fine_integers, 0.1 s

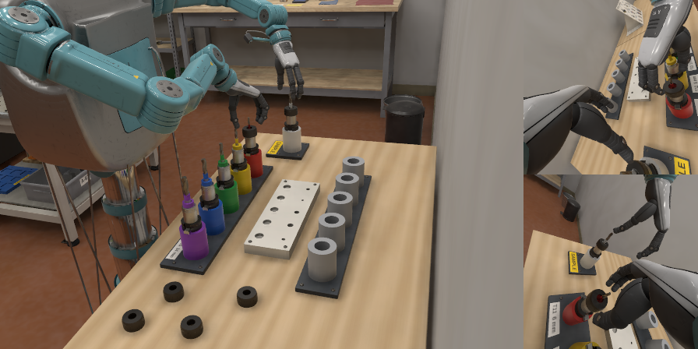R 324 199 183, 0 0 -100, 70 71 1, 55, tips 15 12 124, 24 82 126, 7 82 126. L 407 326 237, 0 0 -100, -70 71 0, 83, tips 15 3 125, 23 -94 126, 6 -96 126. Base. Camera 805 -1008 702, -31 83 -47, 95 32 -6
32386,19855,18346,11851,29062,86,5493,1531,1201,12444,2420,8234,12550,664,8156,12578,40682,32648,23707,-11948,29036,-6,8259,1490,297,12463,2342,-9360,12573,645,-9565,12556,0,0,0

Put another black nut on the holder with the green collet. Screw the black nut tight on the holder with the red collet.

33579,16240,21672,11408,29262,-38,5571,1536,1155,12445,2416,8267,12550,659,8184,12580,39584,30996,22875,-11824,29093,-11,6664,1508,-363,12413,2341,-8357,12573,645,-8409,12557,-12,-26,1
